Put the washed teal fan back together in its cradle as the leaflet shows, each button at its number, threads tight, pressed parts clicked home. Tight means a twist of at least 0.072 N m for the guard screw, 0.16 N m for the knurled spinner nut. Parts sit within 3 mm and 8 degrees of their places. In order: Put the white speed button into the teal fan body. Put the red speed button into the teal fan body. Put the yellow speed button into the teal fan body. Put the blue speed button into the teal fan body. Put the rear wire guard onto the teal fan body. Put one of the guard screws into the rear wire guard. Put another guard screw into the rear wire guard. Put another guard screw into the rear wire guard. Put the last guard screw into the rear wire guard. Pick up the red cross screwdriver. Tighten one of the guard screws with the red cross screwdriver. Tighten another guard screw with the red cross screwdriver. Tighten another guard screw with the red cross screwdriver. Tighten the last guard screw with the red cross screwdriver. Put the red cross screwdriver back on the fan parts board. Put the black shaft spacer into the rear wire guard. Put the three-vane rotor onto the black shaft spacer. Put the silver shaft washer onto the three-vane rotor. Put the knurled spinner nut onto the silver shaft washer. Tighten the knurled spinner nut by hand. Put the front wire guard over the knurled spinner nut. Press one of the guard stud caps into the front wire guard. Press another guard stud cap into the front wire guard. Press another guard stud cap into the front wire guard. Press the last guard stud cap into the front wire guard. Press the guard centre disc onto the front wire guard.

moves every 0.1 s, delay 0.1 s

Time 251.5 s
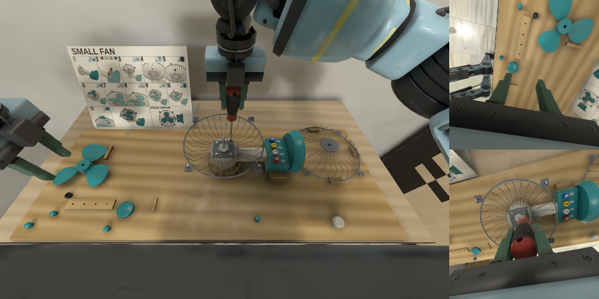C555 R507568330501600501599500490032e575527298 L413575294500600500502500600046e358542245 E500555

R501503500500560500500
R501503500500559500500e500495499
R501503500500559500500
R501503500500560500500
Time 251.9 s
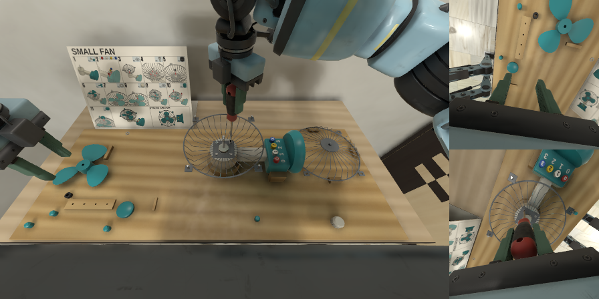C555 R507568330501600501556500417032e575525298 L413575294500600500502500600046e358542245 E500555

R501503500500559500500
R501503500500559500500
R500503499500559500500
R500503499500559500500e501495499
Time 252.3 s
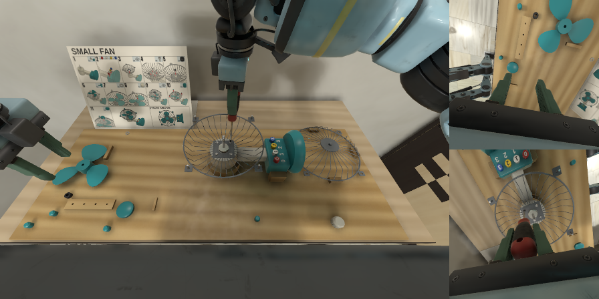C555 R507568330501600500473500404032e576523298 L413575294500600500502500600046e358542245 E500555

R500503499500560500500
R500503500499560500500
R499503500499559500500
R499503500499559500500e501494498
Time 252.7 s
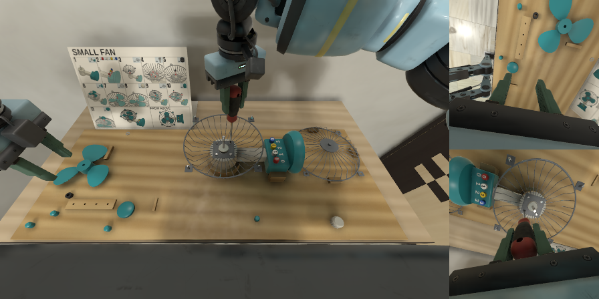C555 R507569330500600499408500460032e576522297 L413575294500600500502500600046e358543245 E500555

R499503500500559500500
R499503500500559500500
R499503500500560500500
R499503501499555500500
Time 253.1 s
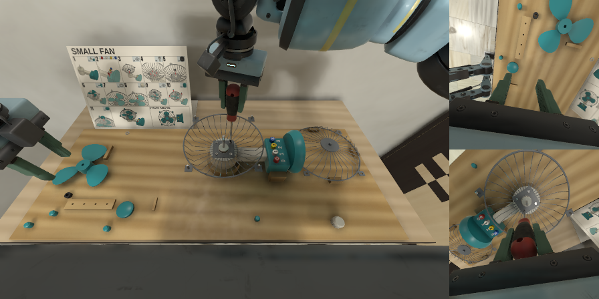C555 R507568329500600499406500534032e576518296 L413575294500600500502500600046e358542245 E500555

R500503501499535501500
R500503500
R500503500500502500500
hold
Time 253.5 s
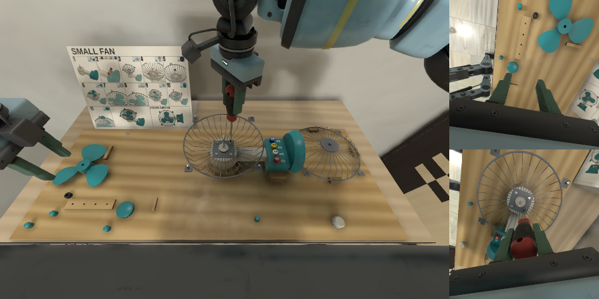C555 R507568329499600499444500583032e576517296 L413575294500600500502500600046e358542245 E500555

R500502500
R500499500
R500495500500496500500
R500495500500476500500e500497499
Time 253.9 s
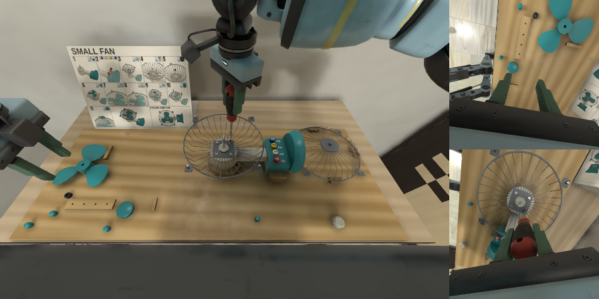C555 R507568329499600500445500583032e576516296 L413575294500600500502500600046e358542245 E500555

R501497499500454500500
R501499500500444500500
R501500500500441500500
R501500500501441500500
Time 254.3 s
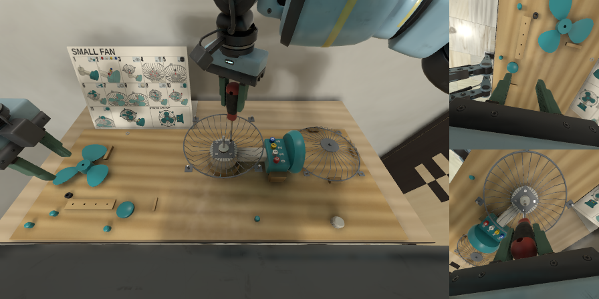C555 R507567329500600499409500541032e576518296 L413575294500600500502500600046e358543245 E500555

R501500500501442500500
R501500500500441500500
R500500501500441500500
R500500501500441500500e499504501
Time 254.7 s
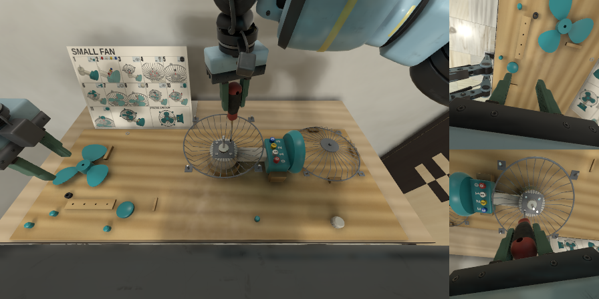C555 R507567329501600499410500457032e576521297 L413575294500600500502500600046e358542245 E500555

R501500501501441500500
R500500501501441500500
R500500501500442500500
R500499501500441500500
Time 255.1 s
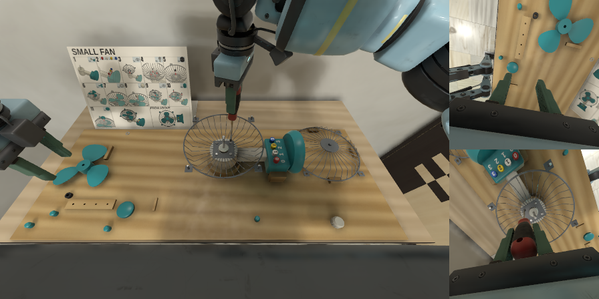C555 R507567330501600500476500403032e576523298 L413575294500600500502500600046e358543245 E500555

R500500500500441500500
R499500500500442500500e500502500
R499500501501442500500
R499500501501441500500
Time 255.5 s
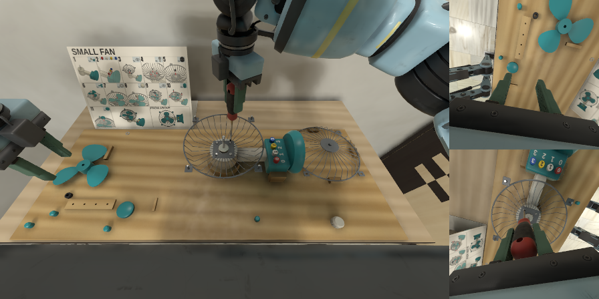C555 R507567330501600500549500413032e575525298 L413575294500600500502500600046e358543245 E500555

R499500500500441500500
R499500500500441499500
R499499500501441500500
R499500499501441500500
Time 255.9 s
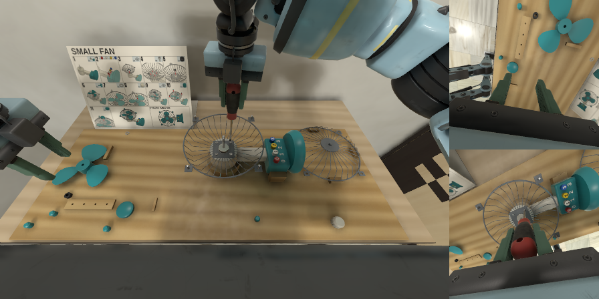C555 R507567330500600501600500493032e575527298 L413575294500600500502500600046e358542245 E500555

R500501499500445500500e501501500
R500503500500465499500
R500505500
R499504500500498500500
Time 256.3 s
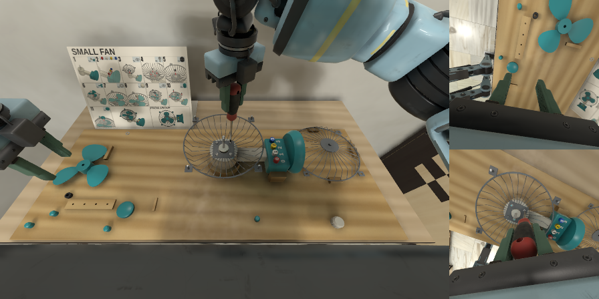C555 R507567330499600501581500559032e575528298 L413575294500600500502500600046e358542245 E500555

R500502500
hold
R500501500
R500501500500504500500
